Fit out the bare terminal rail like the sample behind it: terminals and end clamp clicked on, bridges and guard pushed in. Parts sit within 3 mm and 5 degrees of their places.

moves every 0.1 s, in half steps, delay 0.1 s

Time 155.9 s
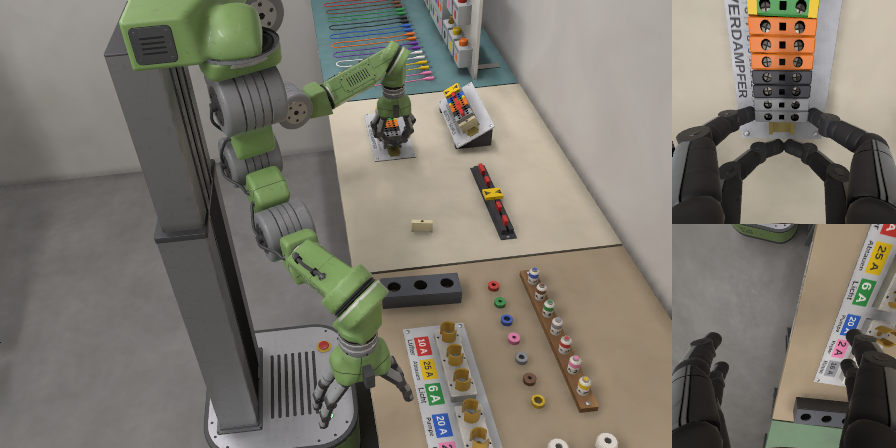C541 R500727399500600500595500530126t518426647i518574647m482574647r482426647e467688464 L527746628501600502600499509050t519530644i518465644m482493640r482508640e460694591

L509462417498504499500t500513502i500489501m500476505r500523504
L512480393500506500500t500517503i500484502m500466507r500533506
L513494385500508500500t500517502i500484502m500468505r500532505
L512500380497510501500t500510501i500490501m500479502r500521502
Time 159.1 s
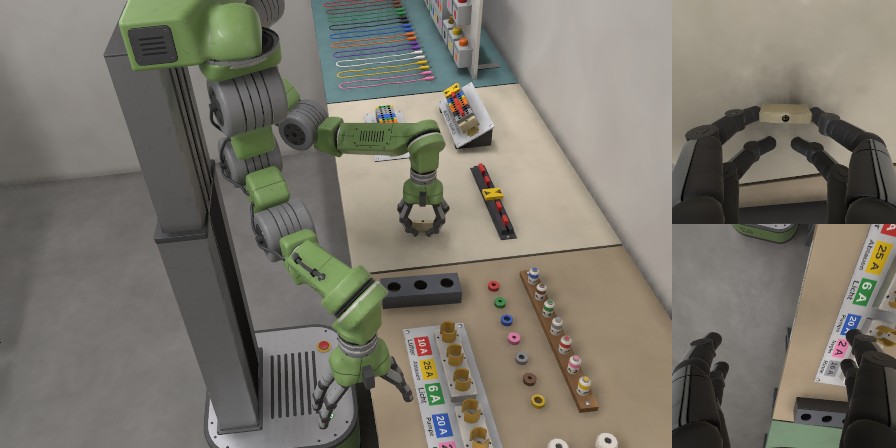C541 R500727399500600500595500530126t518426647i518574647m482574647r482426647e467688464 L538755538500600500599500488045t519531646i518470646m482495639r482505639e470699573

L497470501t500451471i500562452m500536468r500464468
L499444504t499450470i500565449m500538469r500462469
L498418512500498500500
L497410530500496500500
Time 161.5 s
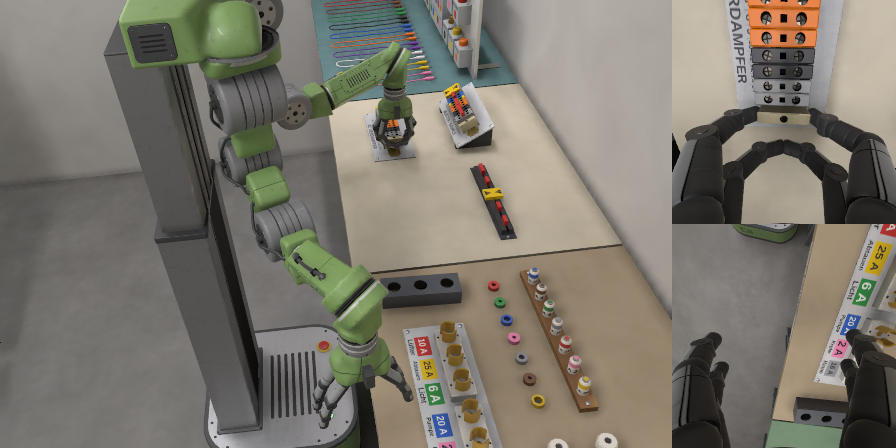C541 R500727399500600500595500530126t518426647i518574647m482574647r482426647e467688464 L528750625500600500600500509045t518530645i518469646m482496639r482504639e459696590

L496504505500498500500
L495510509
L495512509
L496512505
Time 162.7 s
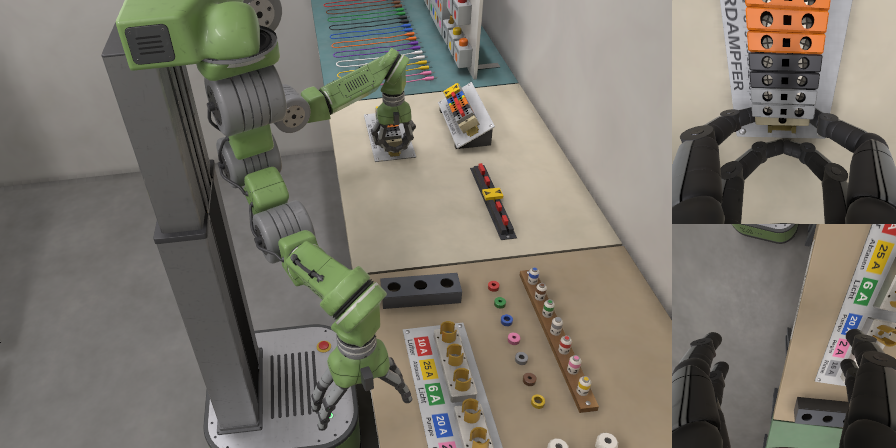C541 R499727398500600501595500530126t518426647i518574647m482574647r482426647e467688464 L527755626501600502599498511045t519528644i518468643m482496639r482504639e459698590

hold
hold
L496512501497500501500t500461483i500555472m500531477r500469477
L497500501500500500500t500486497i500522496m500512494r500488494
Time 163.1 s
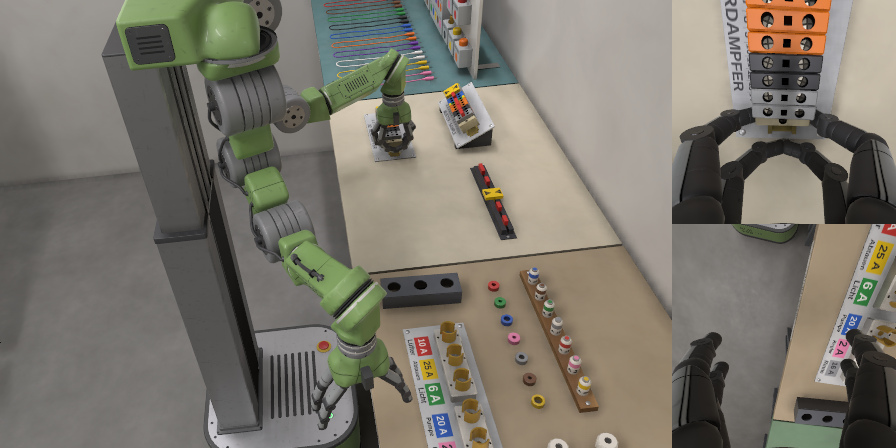C541 R499727398500600500595500530126t518426647i518574647m482574647r482426647e467688464 L527755626501600503599498511045t519529644i518468644m482495639r482504639e459698590

L499498502t500500499i500500501m500501500r500499500
L499494502t500501500i500499500m500499500r500501500
L499472502t500501499
L503448497t500501499i500500499m500499499r500501499
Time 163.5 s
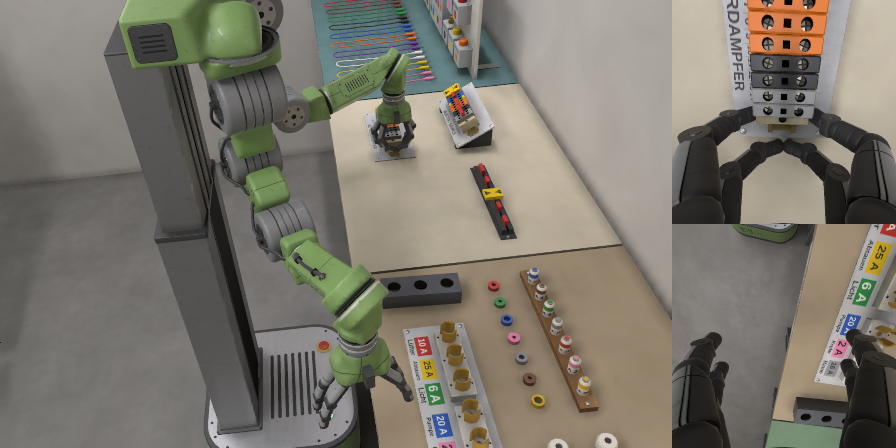C541 R500727399500600500595500530126t518426647i518574647m482574647r482426647e467688464 L528752627501600503599498511051t519531644i518465645m482493640r482507640e458697590

L520440477496500499500t500505500i500496500m500493501r500507501
L544444453494500500500t500513502i500489501m500477505r500523505
L564466434494500500500t500517503i500484502m500466506r500534506
L576488423492502500500t500517502i500484501m500467504r500533504
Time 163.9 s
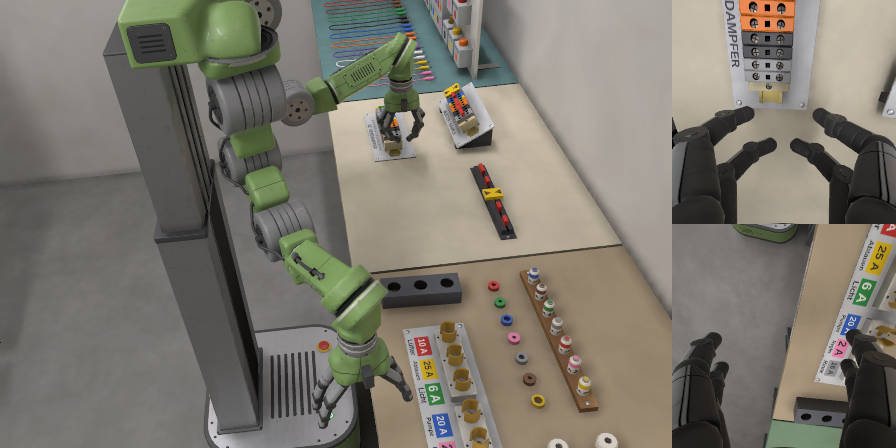C541 R499727399500600500595500530126t518426647i518574647m482574647r482426647e467688464 L536741617501600500599499511072t519543646i518456646m482473645r482527645e465693591

L582498418490502499500t500509501i500490501
L580498418490500499500t500502500i500497500m500489500r500511500
L579498420490500499500t500498500i500502500r500505500
L580498418488502498500i500504500
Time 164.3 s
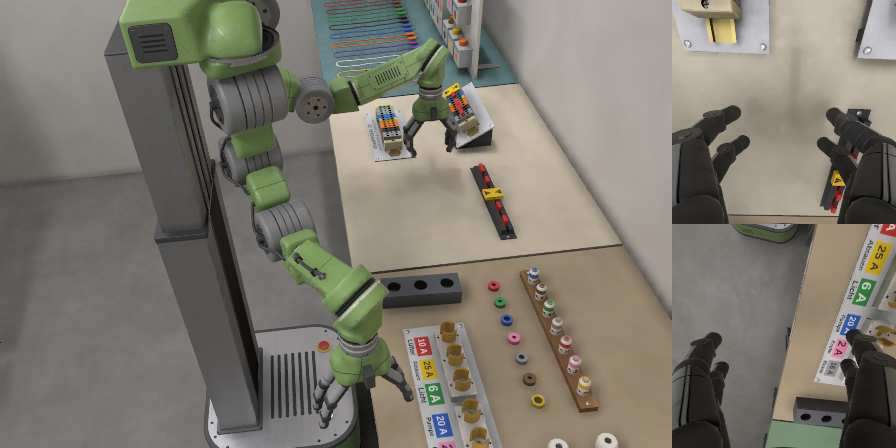C541 R500727399500600500595500530126t518426647i518574647m482574647r482426647e467688464 L554741599501600493599500510088t519551647i518447647m482452646r482548646e479691590

L580498418489502496500
L580496418489500496500m500499500r500501500
L582496418490500497500
L581498420490502497500
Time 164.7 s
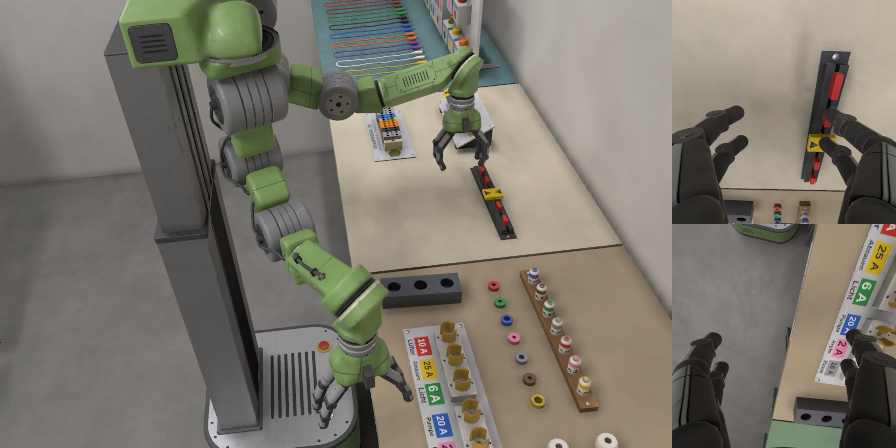C541 R500727399500600500595500530126t518426647i518574647m482574647r482426647e467688464 L572740580501599486600501509085t519550647i518450647m482451647r482550647e495687586

L575506425490502497500
L567514433492500498500
L543526455
L519534479497500497500
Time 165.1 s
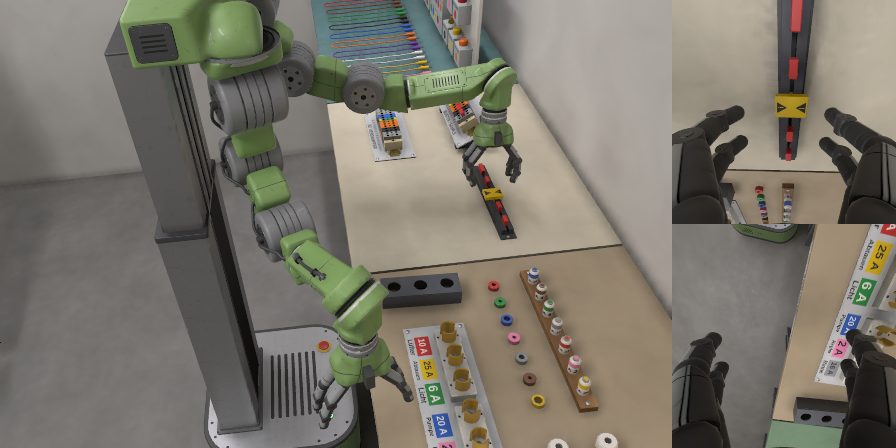C541 R500727398500600500595500530126t518426647i518574647m482574647r482426647e467688464 L586744565500598481600501508085t519550647i518450647m482450647r482550647e508681581

L506526495
hold
L497500503499498497500
hold
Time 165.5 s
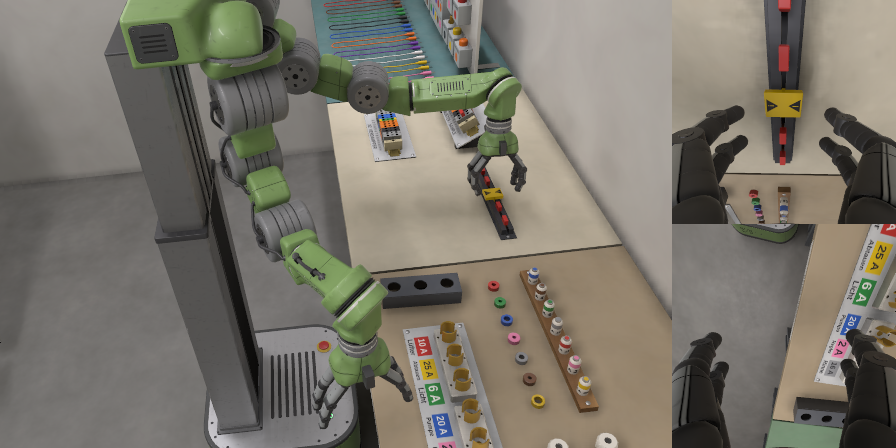C541 R500727399500600500595500530126t518426647i518574647m482574647r482426647e467688464 L587747565502598480600500509085t519550647i518450647m482450647r482550647e509682581

hold
L499514504t500497500i500503500m500503500r500497500
L498528506t500491500i500508500m500509500r500491500
L496528505t500488500i500512500m500512500r500488500
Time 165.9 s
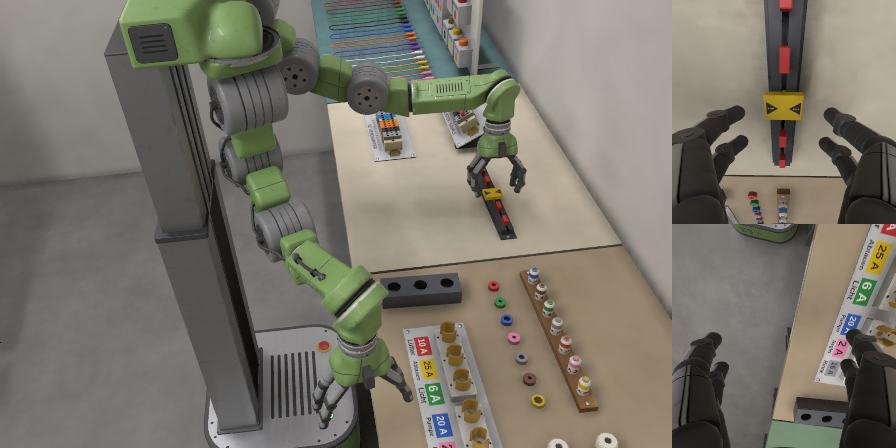C541 R500727398500600500595500530126t518426647i518574647m482574647r482426647e467688464 L587750565502598480600500509078t519546647i518453647m482454646r482546647e509683581

L497522503i500512500m500512500r500488500
L497514501t500494500i500512500m500512500r500488500
L497506501t500491500i500512500m500512500r500488500
Lt500488500i500512500m500512500r500488500
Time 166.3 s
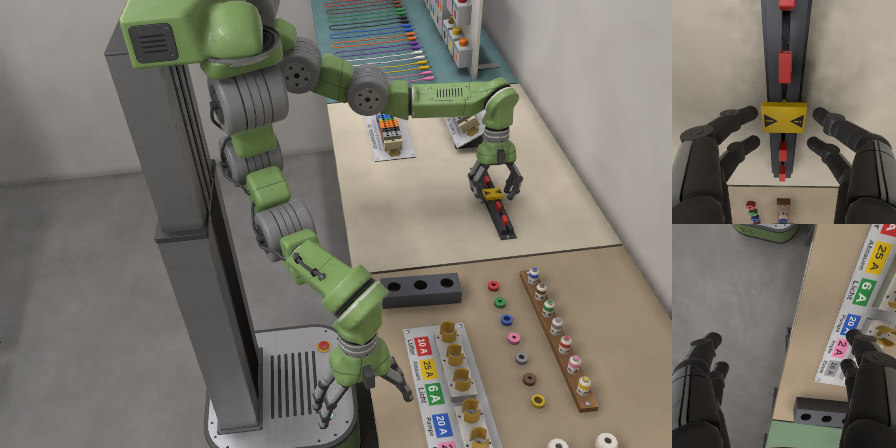C541 R500727399500600500595500530126t518426647i518574647m482574647r482426647e467688464 L587754565502598480600500509051t519535647i518468647m482469647r482532647e509683581

Lt500488500i500512500m500512500r500488500
Lt500491500i500499500m500512500r500488500
Lt500494498i500509497m500505498r500494498
L497498501t500485494i500526491m500517492r500483492
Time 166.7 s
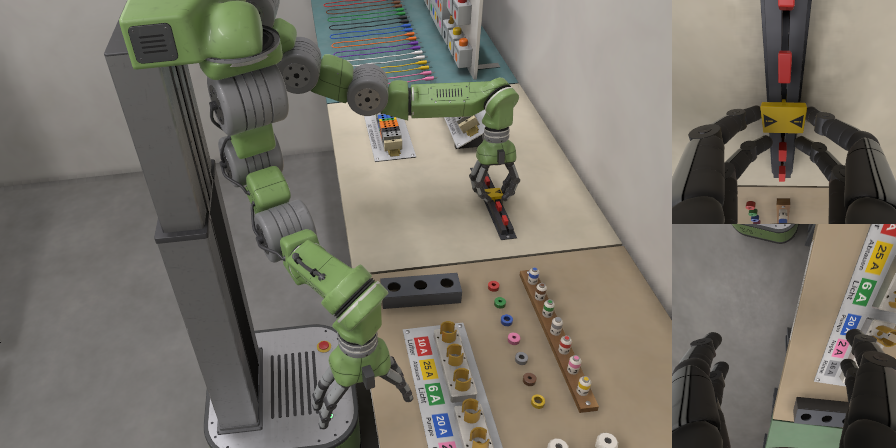C541 R500727399500600500595500530126t518426647i518574647m482574647r482426647e467688464 L587754565502598480600500509043t519527647i518469647m482482646r482518646e509683582

L497494501t500476490i500540483m500527485r500473485
L497484501t500472488i500542480m500527485r500473485
L497462501t500470488i500543480m500519490r500481490
L494438505m500518491r500482491
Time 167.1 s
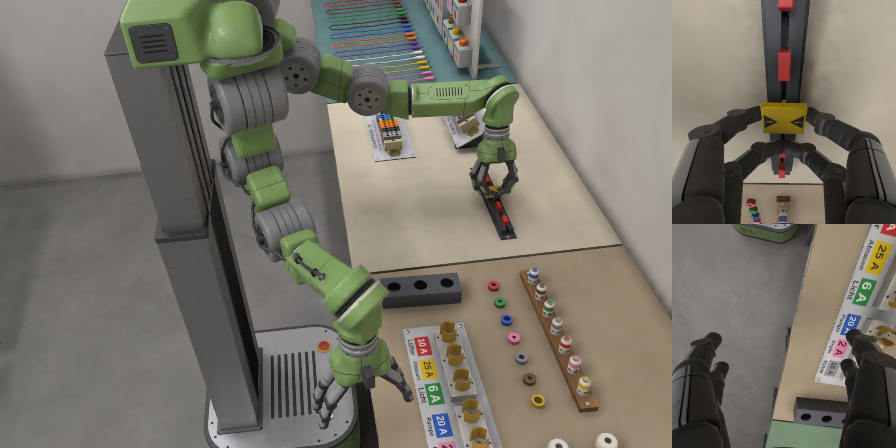C541 R500727399500600500595500530126t518426647i518574647m482574647r482426647e467688464 L587750565502598480600500509040t519527646i518472646m482495639r482505639e508683582

L485422521
L472422544
L452450575
L434482599
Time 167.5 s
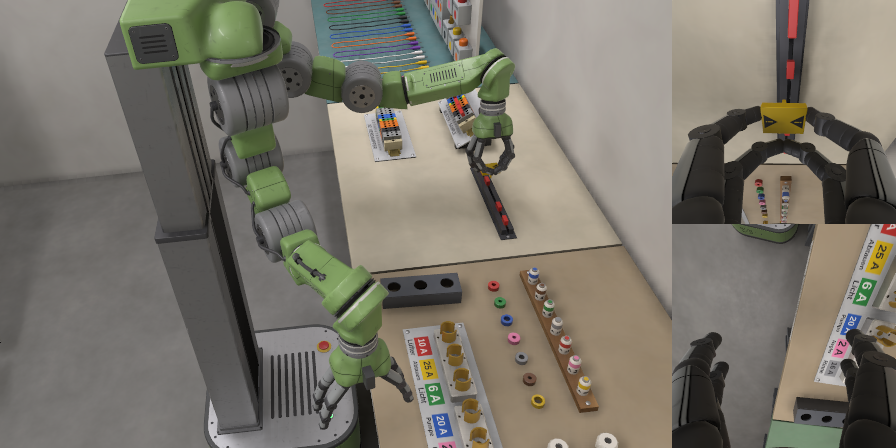C541 R500727398500600500595500530126t518426647i518574647m482574647r482426647e467688464 L581735574503598480600499509040t519527646i518472646m482495640r482505640e503683586

L429500608
L428502610
L428502610
L428502610
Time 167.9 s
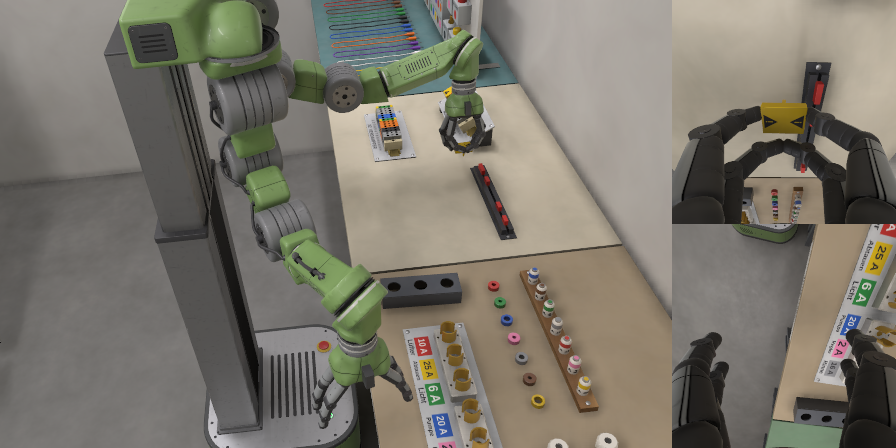C541 R500727399500600500595500530126t518426647i518574647m482574647r482426647e467688464 L565735600503598480600499509040t519527646i518472646m482495640r482505640e490687594

L428500610
L428500610
L426502611501500503500
L427502609
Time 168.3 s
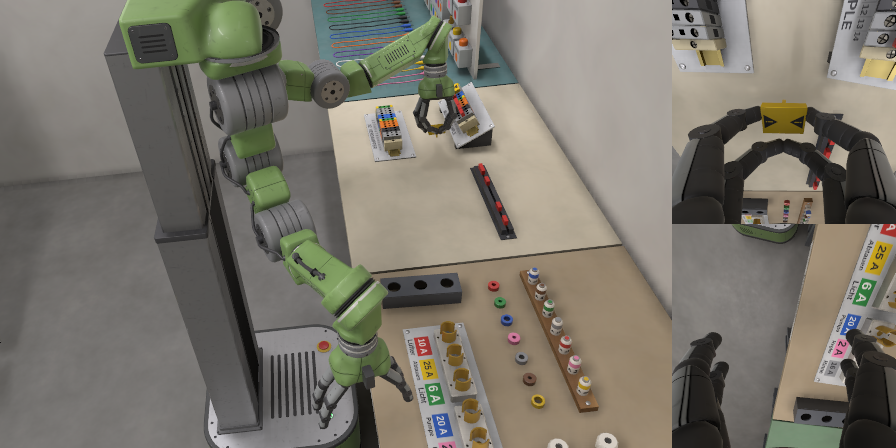C541 R500727399500600500595500530126t518426647i518574647m482574647r482426647e467688464 L552735621503598480600499509040t519527646i518472646m482495640r482505640e481687601

L428502610
L428502610
L427502609
L429500608
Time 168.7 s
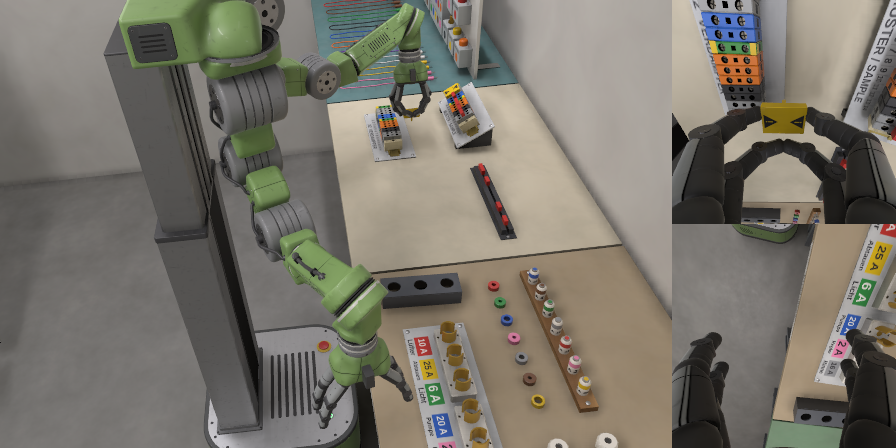C541 R500727399500600500595500530126t518426647i518574647m482574647r482426647e467688464 L537735645502598480600499509040t519527646i518472646m482495640r482505640e476685609

L433504603
L438510594
L458524562
L480534530
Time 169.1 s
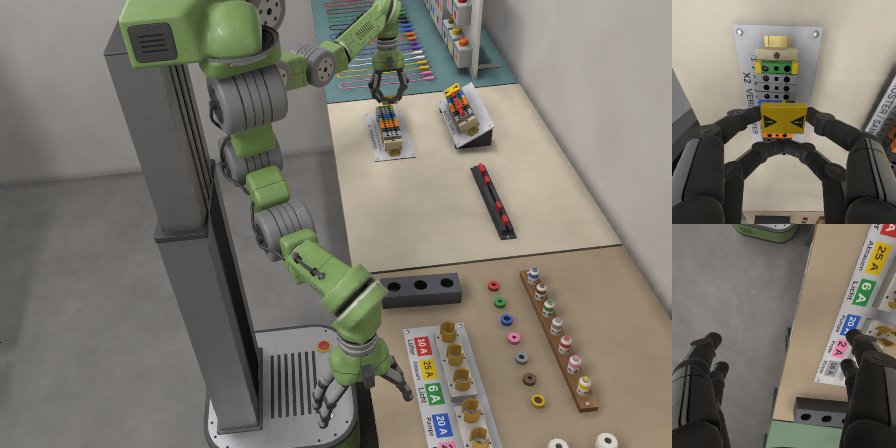C541 R500727399500600500595500530126t518426647i518574647m482574647r482426647e467688464 L525738664502598479600500509040t519527646i518472646m482495640r482505640e474683617

L493526508
hold
hold
hold
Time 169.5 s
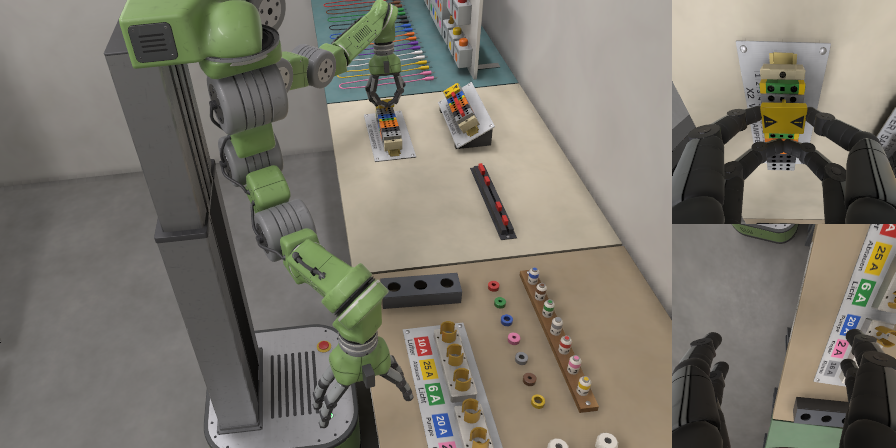C541 R500727399500600500595500530126t518426647i518574647m482574647r482426647e467688464 L524742665502598480600500509040t519527646i518472646m482495640r482505640e474684618

hold
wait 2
L499498497
hold
hold
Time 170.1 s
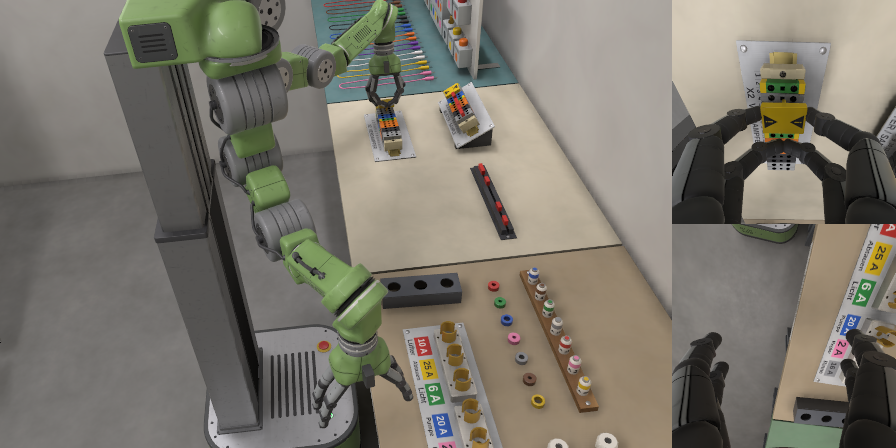C541 R500727399500600500595500530126t518426647i518574647m482574647r482426647e467688464 L524741665502598480600500509040t519527646i518472646m482495640r482505640e474684618

hold
L496502499
L494506498
L494508498
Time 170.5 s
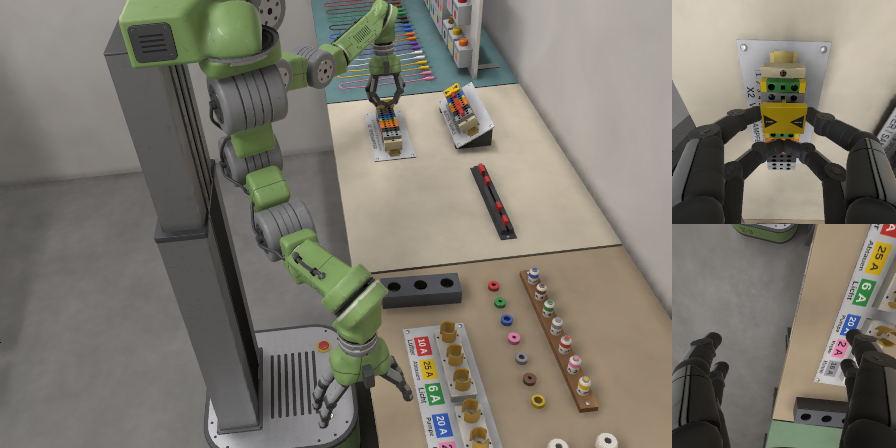C541 R500727399500600500595500530126t518426647i518574647m482574647r482426647e467688464 L524742665502598480600500509040t519527646i518472646m482495640r482505640e474685617

L496508501
L497510501
L500510500
L498512499
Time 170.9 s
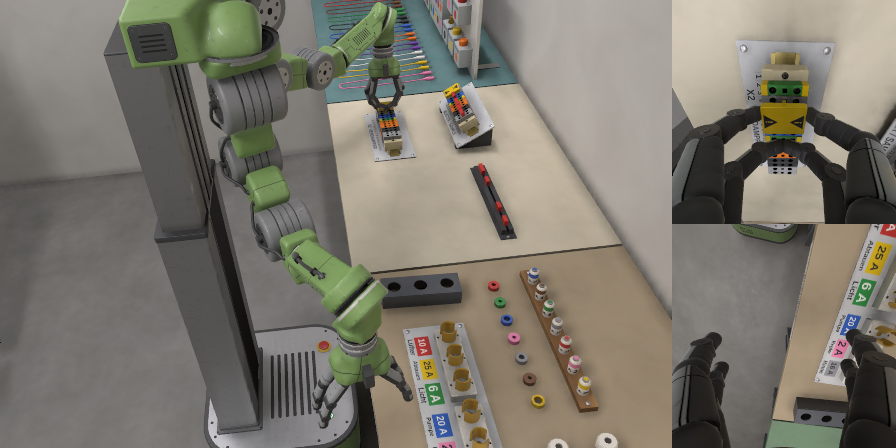C541 R500727399500600500595500530126t518426647i518574647m482574647r482426647e467688464 L523744665502598480600500509040t519527646i518472646m482495640r482505640e474686617

L498512499
L498512499
hold
hold
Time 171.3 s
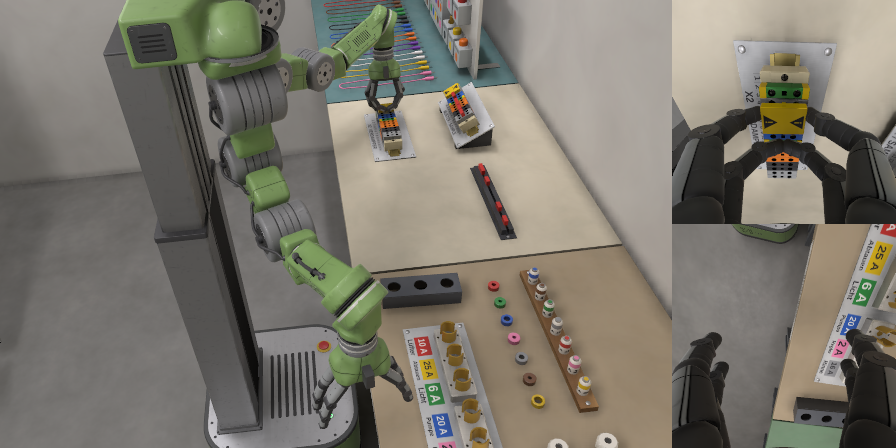C541 R500727399500600500595500530126t518426647i518574647m482574647r482426647e467688464 L523745665502598481600500509040t519527646i518472646m482495640r482505640e474686617

hold
L498502499t500485495i500523493m500510495r500491495
L498498499t500501500i500501500m500501500r500499500
Li500499500m500499500r500501500
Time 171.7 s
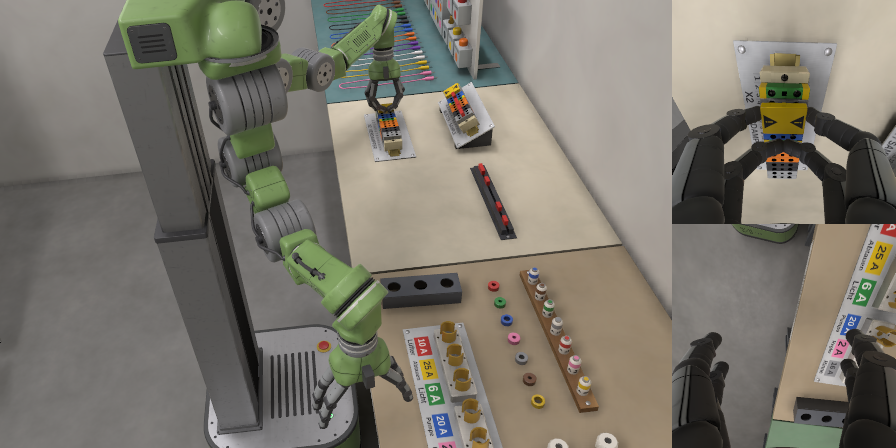C541 R500727399500600500595500530126t518426647i518574647m482574647r482426647e467688464 L523745665502598480600500509042t519528646i518471647m482494641r482506641e474686617

L500494500t500501500i500499500m500499500r500501500
L498484499t500501500i500499500m500498500r500501500
L498474499t500502500i500498500m500498500r500502500
L498470493t500508500i500492500m500484503r500516503
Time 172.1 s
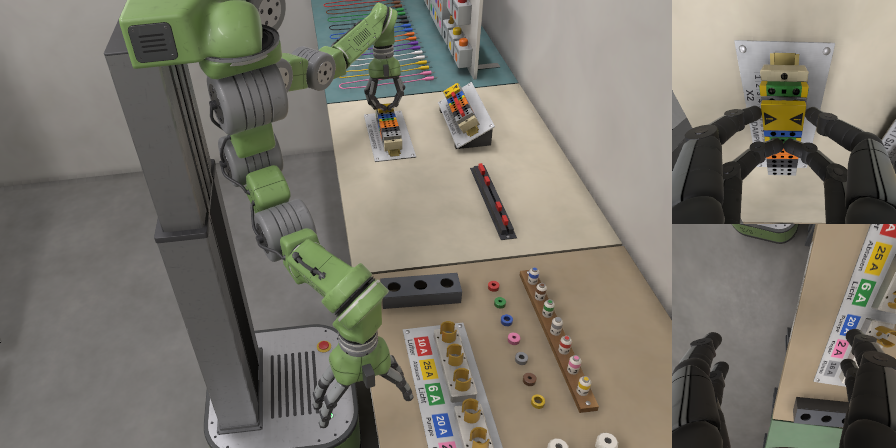C541 R500727399500600500595500530126t518426647i518574647m482574647r482426647e467688464 L524742665502598480600500509046t519530646i518468647m482492641r482508641e474685617

L497470489t500508500m500477504r500523504
L499480491t500504500i500496500m500478504r500522504
Lt500499500i500501500r500514502
Lt500499500m500493501r500507501
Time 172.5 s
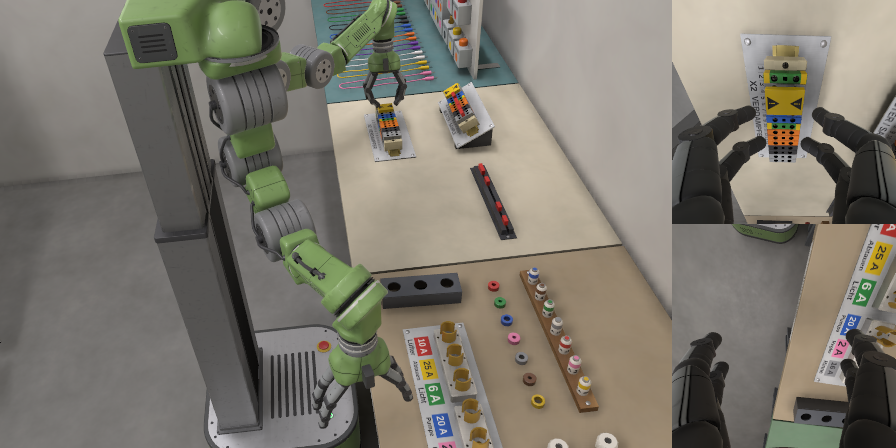C541 R500727399500600500595500530126t518426647i518574647m482574647r482426647e467688464 L523738663502598480600500509058t519536646i518462647m482468646r482531646e474683616

L498500499i500502500r500504501
Lt500497500i500503500m500502501r500498501
L498502499t500492500i500508499m500509500r500491500
L498504499t500488500i500512500m500512500r500488500
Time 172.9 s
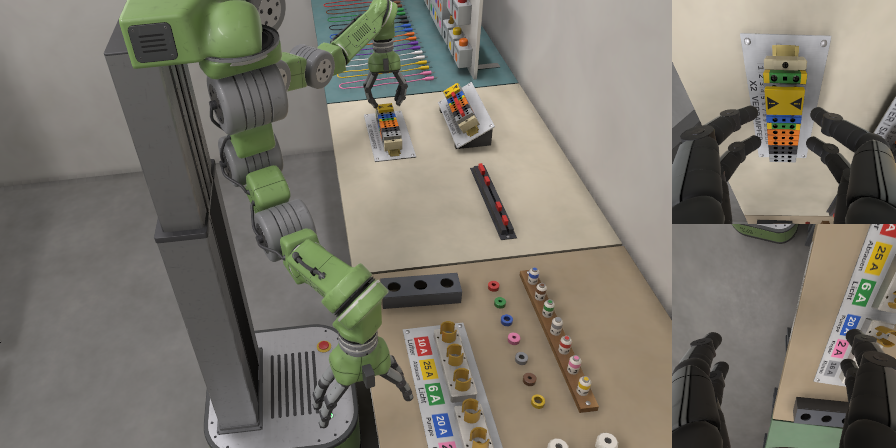C541 R500727399500600500595500530126t518426647i518574647m482574647r482426647e467688464 L523739663502598480600500509050t519532647i518467647m482469647r482531647e474684616

L498504499t500488500i500512500m500512500r500488500
L498504499t500493500i500511500m500505500r500495500
L498504499t500495500i500505500m500505500r500495500
L498504499t500498499i500503499m500504499r500496499
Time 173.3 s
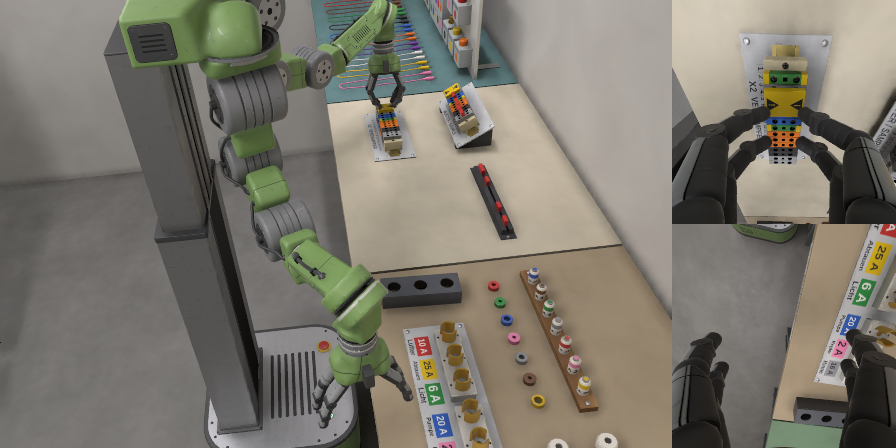C541 R500727399500600500595500530126t518426647i518574647m482574647r482426647e467688464 L523740663502598480600500509025t519520646i518480647m482480646r482520647e473684616

L498504499t500489496i500514494m500516494r500483494
L498506499t500497499i500505499m500504499r500495499
L498510499t500491497i500514495m500512495r500487495
L498512499t500505502i500494503m500493503r500508503
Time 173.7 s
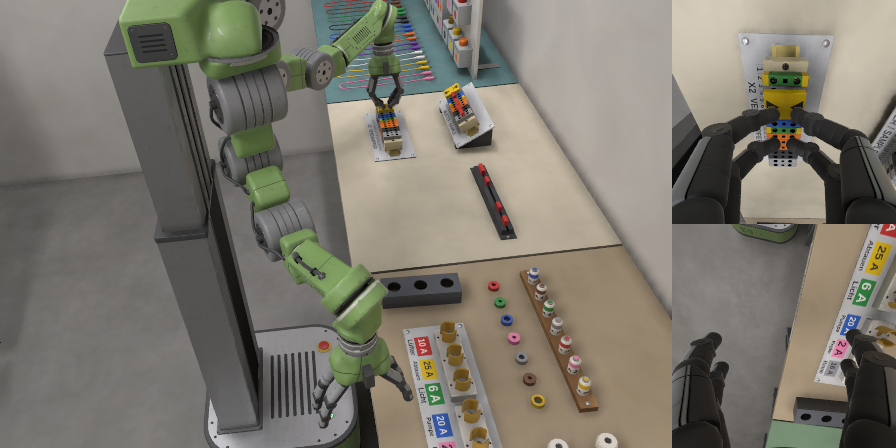C541 R500727399500600500595500530126t518426647i518574647m482574647r482426647e467688464 L523742663502598480600500509009t519513644i518489644m482489643r482510644e473685616

L498512499m500492503
L498512499t500507503
L496512499t500505502i500492503
Li500493503
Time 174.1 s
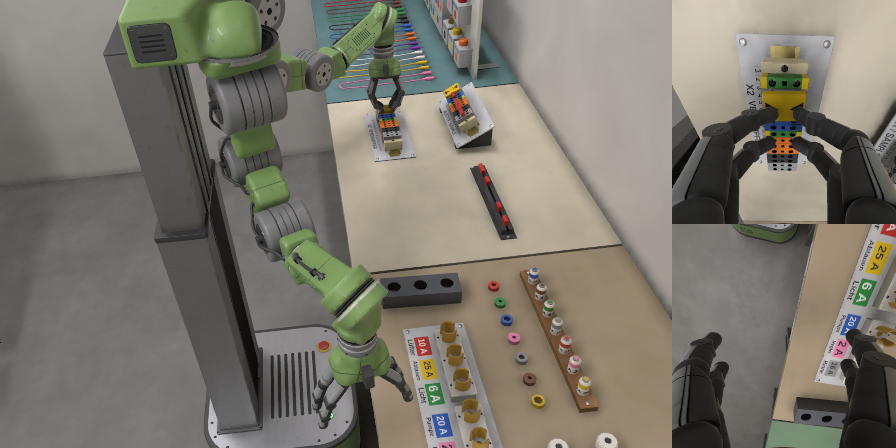C541 R500727399500600500595500530126t518426647i518574647m482574647r482426647e467688464 L524743663502598481600499509015t519517645i518486645m482482646r482518646e473686616

Lt500504502i500492503
Lt500505502i500491503
L499506497t500508502i500487503m500497500r500503500
L504488489t500513502i500482503m500493500r500507500
L515470473t500513501i500482502
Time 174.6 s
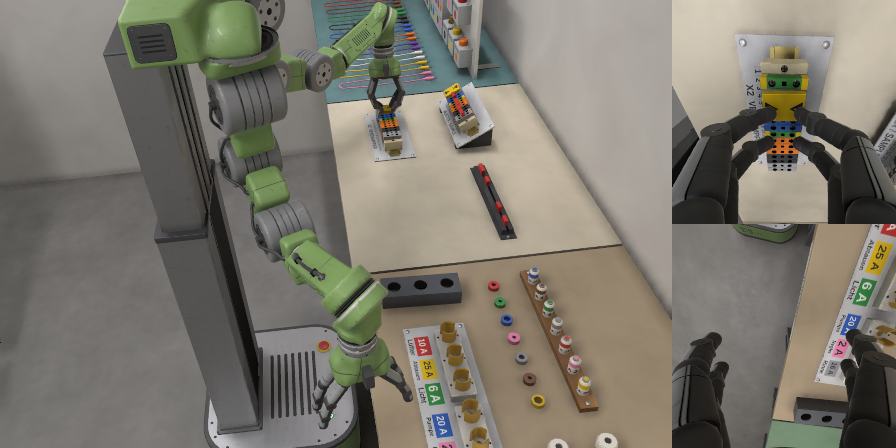C541 R500727399500600500595500530126t518426647i518574647m482574647r482426647e467688464 L524743663502598481600500509026t519522647i518480646m482480646r482520646e474685615

L537470447t500503499i500493500
L556482421t500497499i500503499
L565492405i500506499
L568496402i500505499
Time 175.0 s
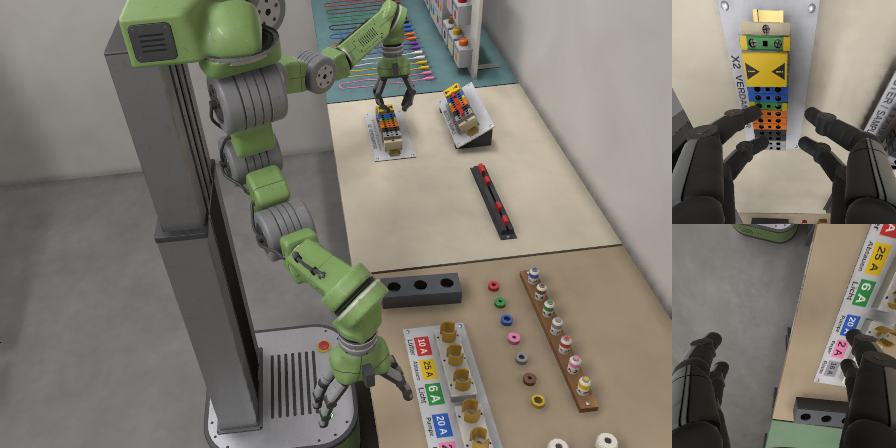C541 R500727399500600500595500530126t518426647i518574647m482574647r482426647e467688464 L533738650502598481600500509041t519527647i518470647m482475646r482525646e476686609

L569500404t500499500
L569500406i500502500
L569498406
L569498404
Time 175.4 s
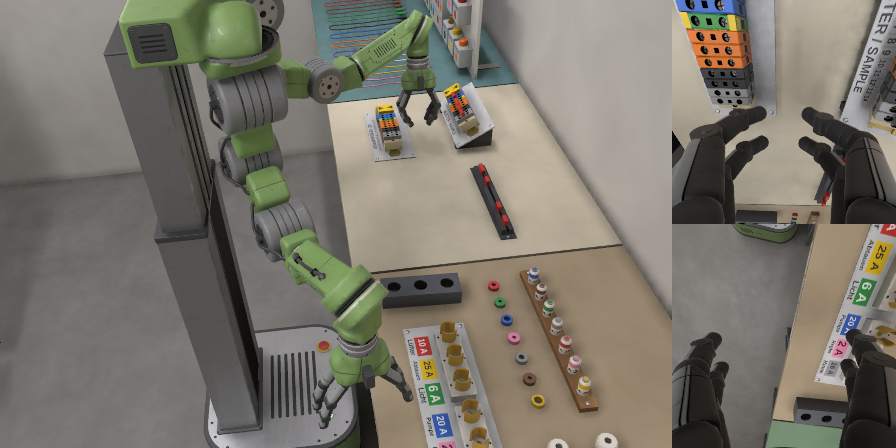C541 R500727399500600500595500530126t518426647i518574647m482574647r482426647e467688464 L549738628501598481600501509036t519526647i518474647m482475646r482525646e482688602

L569498404
L569498404
L569498406
L569498406499498497500
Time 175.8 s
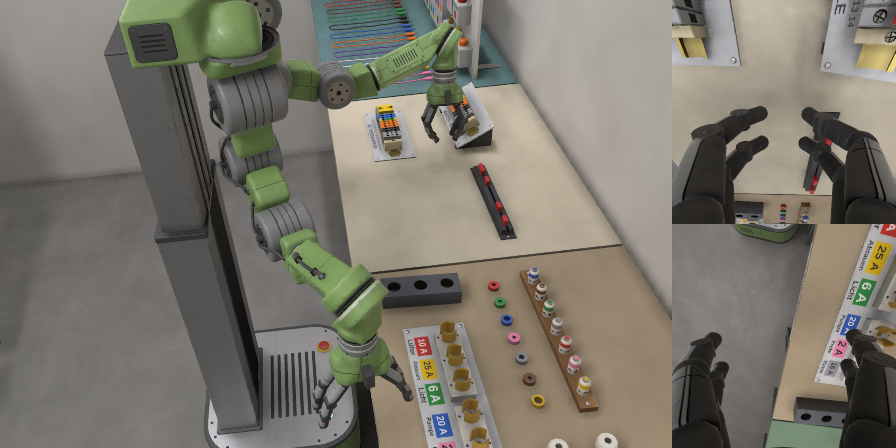C541 R500727399500600500595500530126t518426647i518574647m482574647r482426647e467688464 L564738607501598481600501509035t519526647i518475647m482475646r482525646e491687596

L569498406
L569500406
L565508411
L555518423
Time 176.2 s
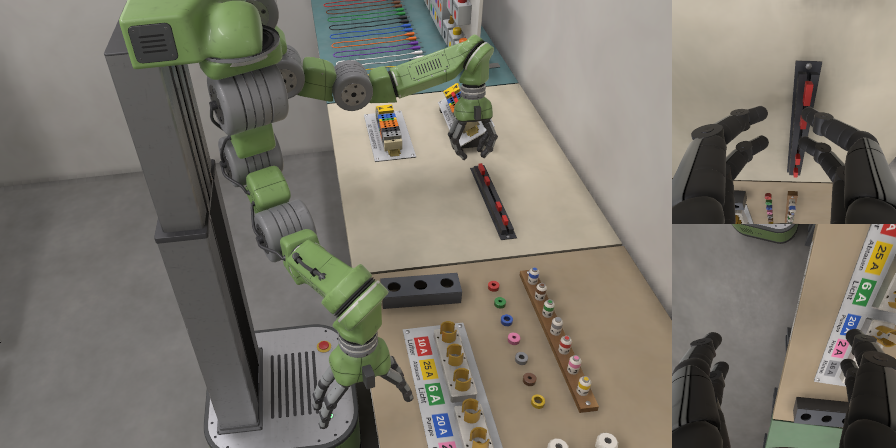C541 R500727399500600500595500530126t518426647i518574647m482574647r482426647e467688464 L579738586501598481600501510035t519526647i518475647m482475646r482525646e503684589

L534532452
L514540483
L500528500
Le502492501
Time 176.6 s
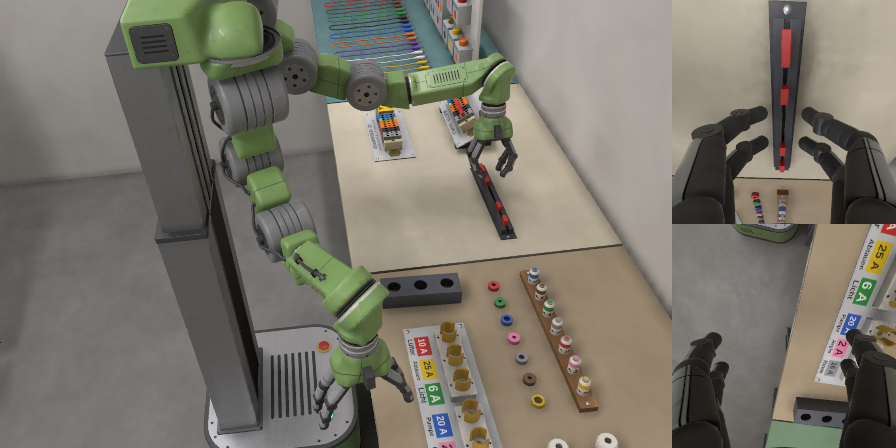C541 R500727398500600500595500530126t518426647i518574647m482574647r482426647e467688464 L586746576502598480600500510035t519526647i518475647m482475646r482525646e507683586

hold
L499498504
L499502504t500497500i500503500m500502500r500497500
L497512503t500495500i500505500m500504500r500495500
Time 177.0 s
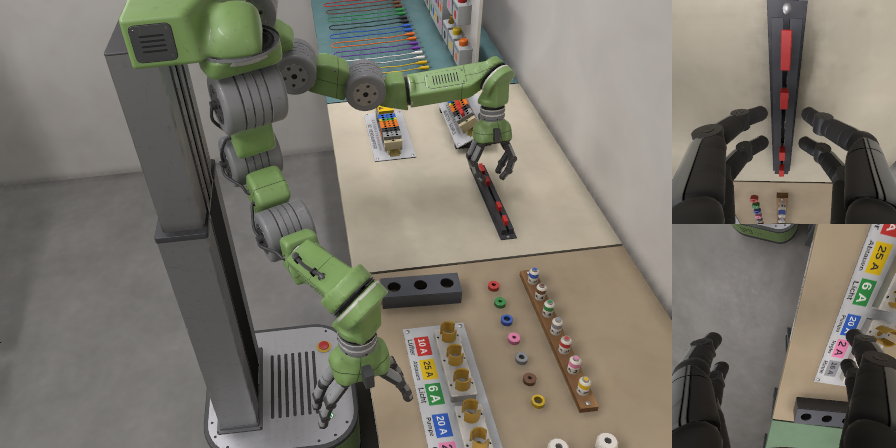C541 R500727399500600500595500530126t518426647i518574647m482574647r482426647e467688464 L586746577502598480599500510034t519525647i518475647m482475646r482525646e507683587

L494524505500502500500t500495500i500505500m500504500
L494526505t500495500i500505500m500504500r500495500
L499518504t500495500i500505500m500504500r500495500
L497512503t500495500i500505500m500504500r500495500
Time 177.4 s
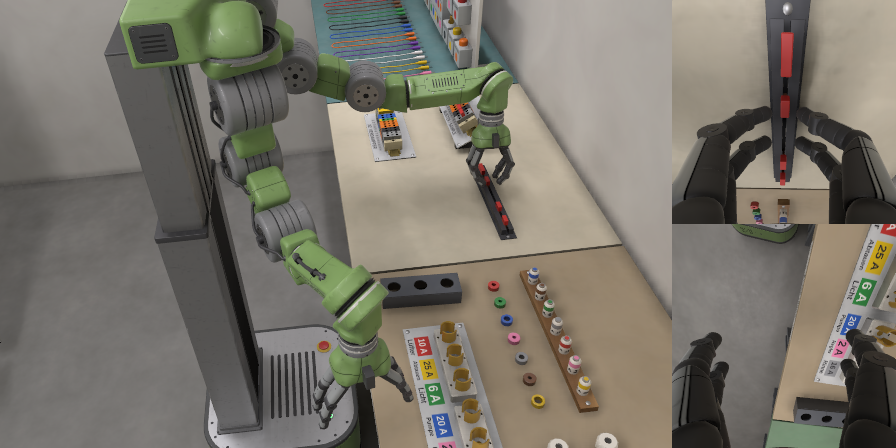C541 R500727399500600500595500530126t518426647i518574647m482574647r482426647e467688464 L585751577502598480600500509021t519518647i518482647m482480646r482519647e507684587

L497504501t500495500i500505500m500504500r500495500
Lt500495500i500505500m500504500r500495500
Lt500495500i500505500m500504500r500495500
L497500501t500495500i500505500m500504500r500495500
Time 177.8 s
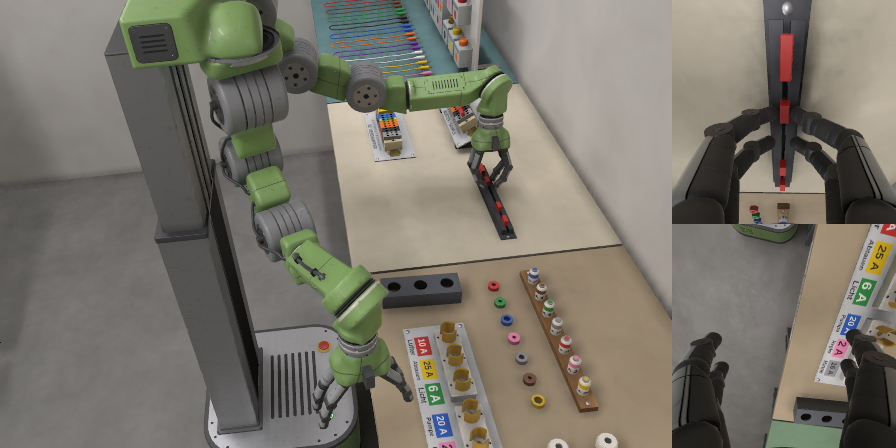C541 R500727399500600500595500530126t518426647i518574647m482574647r482426647e467688464 L585752577502598480600500509010t519512647i518487647m482484646r482514647e507684587

Lt500499500i500503500m500504500r500495500
Li500500499m500504500r500495500
Lm500504500r500495500
Lm500504500r500496500
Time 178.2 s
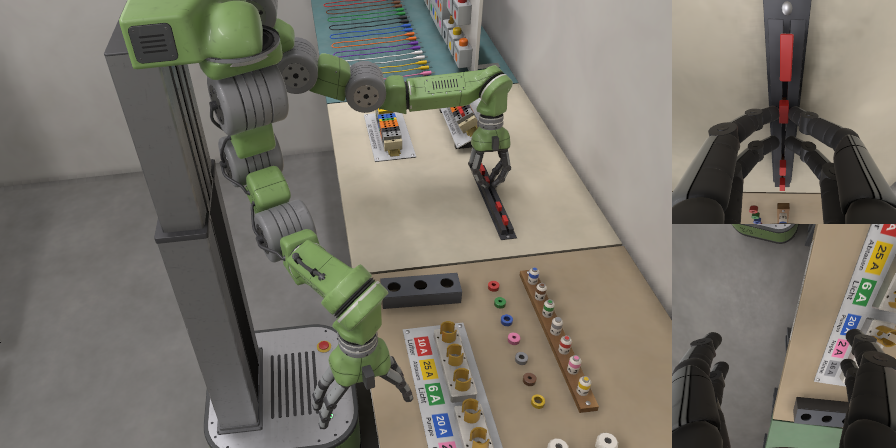C541 R500727399500600500595500530126t518426647i518574647m482574647r482426647e467688464 L585752577502598480600500509009t519512647i518487647m482489646r482508647e507684587

Lm500504500r500497500
Lm500505500
Lt500498499m500501500r500498499
L497498503t500480490i500526487m500525485r500473484
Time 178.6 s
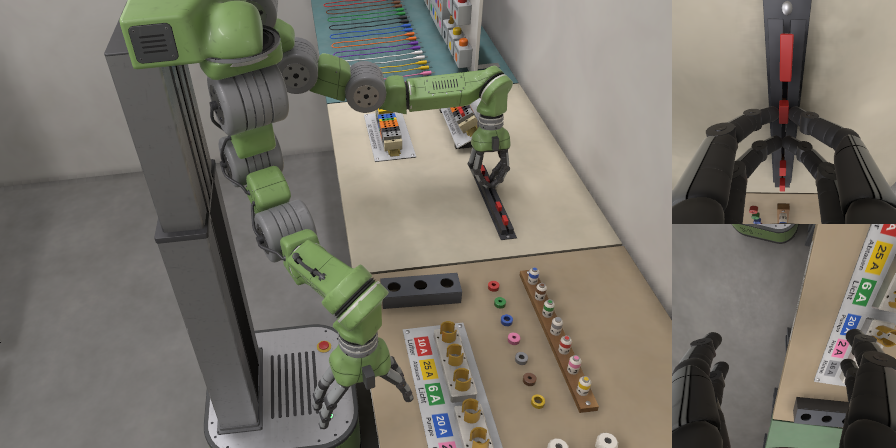C541 R500727399500600500595500530126t518426647i518574647m482574647r482426647e467688464 L585752577502598480600500509009t519511647i518487646m482492647r482506647e507684587

Lt500465476i500546464m500545461r500454459
Lt500457463i500554444m500552441r500448438
Lm500551443r500449440
Lt500460465m500551444
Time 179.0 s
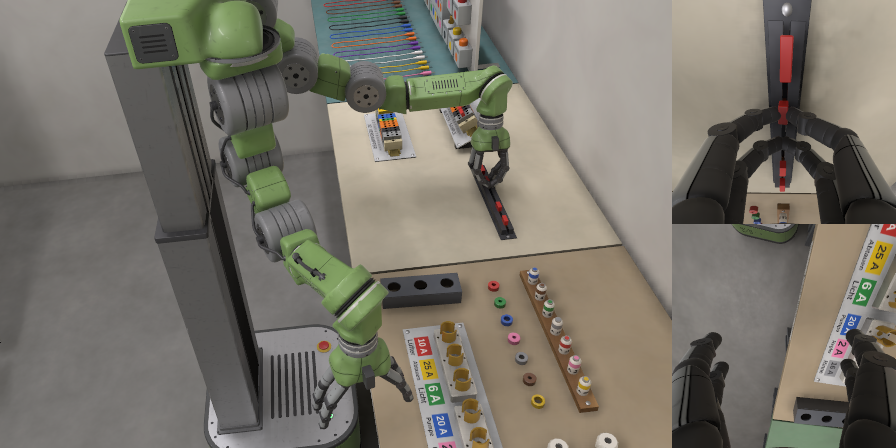C541 R500727399500600500595500530126t518426647i518574647m482574647r482426647e467688464 L585752577502598480600500509003t519507645i518489645m482494645r482503645e507684587

Lt500460467m500551445
L496494501
L496490501
L497476501
